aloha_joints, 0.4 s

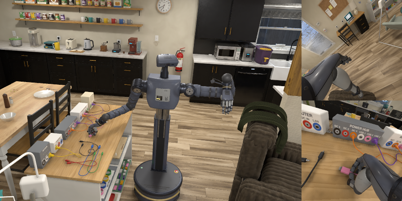R joints -31 15 42 107 -3 -64 88, 225 -626 -5, 35 -11 -93, -29 -96 0, 0, tips 18 36 106, 19 53 107, 6 44 72, -10 40 63, -21 39 57. L joints 8 88 34 111 91 -95 20, 410 452 472, 0 0 -100, -100 0 0, 96, tips 15 12 123, 21 -106 124, 4 -106 125, -13 -107 122, -28 -104 102. Torso joints 802. Base. Camera 1950 92 1198, -90 -10 -42, -12 99 4
[0.140, 1.542, 0.595, 1.939, 1.580, -1.663, 0.354, 1.00, 0.015, 0.012, 0.123, 0.021, -0.106, 0.124, 0.004, -0.106, 0.125, -0.013, -0.107, 0.122, -0.028, -0.104, 0.102, -0.542, 0.256, 0.740, 1.864, -0.048, -1.110, 1.539, 0.00, 0.018, 0.036, 0.106, 0.019, 0.053, 0.107, 0.006, 0.044, 0.072, -0.010, 0.040, 0.063, -0.021, 0.039, 0.057, 0.802, 0.000, 0.000, 0.000]

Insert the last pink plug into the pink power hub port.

[0.140, 1.542, 0.595, 1.939, 1.580, -1.663, 0.353, 1.00, 0.015, 0.012, 0.123, 0.021, -0.106, 0.124, 0.004, -0.106, 0.125, -0.013, -0.107, 0.122, -0.028, -0.104, 0.102, -0.547, 0.258, 0.748, 1.888, -0.038, -1.132, 1.532, 0.00, 0.018, 0.037, 0.106, 0.020, 0.050, 0.107, 0.006, 0.044, 0.069, -0.010, 0.041, 0.060, -0.021, 0.040, 0.055, 0.802, 0.000, 0.000, 0.000]
